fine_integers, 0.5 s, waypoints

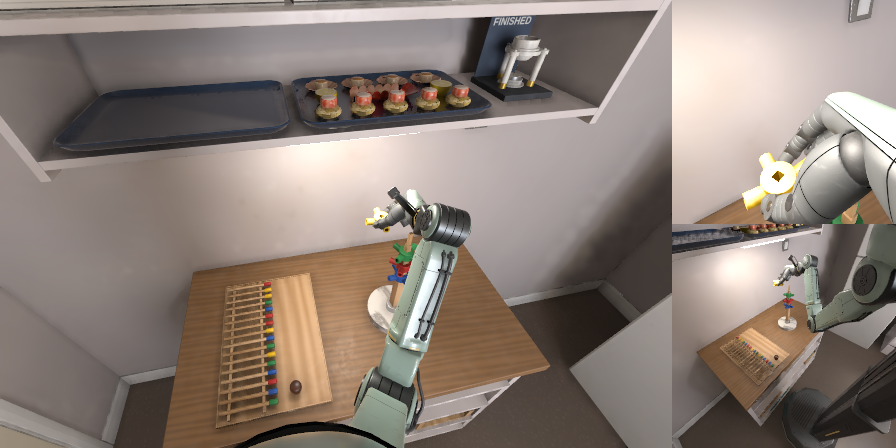R 663 -252 424, 47 46 -75, 72 -69 2, 22, tips 20 27 149, 21 82 150, 8 54 76, -14 51 67. Base. Head -11 43. Camera 111 -16 948, 72 -14 -68, -19 -98 0
66309,-25206,42388,-24983,-10754,-9595,2172,1962,2723,14871,2052,8209,15035,837,5401,7608,-1351,5134,6746,0,0,0,-1914,7520

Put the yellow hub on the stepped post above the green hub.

62095,-31923,43635,-26184,-7741,-10553,631,2048,3851,14674,2189,7122,14817,838,5404,7599,-1346,5049,6800,6,0,0,-1911,7525
